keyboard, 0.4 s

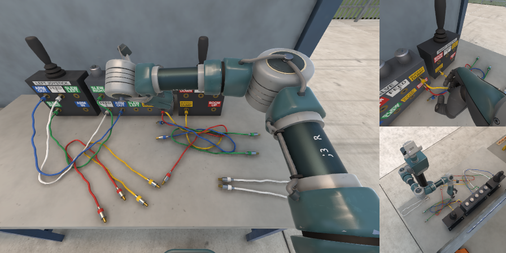R -121 344 439, -32 84 45, 91 15 39, 13, tips 18 27 106, 17 68 108, 7 44 74, -10 40 66, -22 39 60. Base. Head 0 47. Camera 515, 0 73 68, 100 0 0

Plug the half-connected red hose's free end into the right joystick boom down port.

> d18 r14 s43 q33 l2 x1
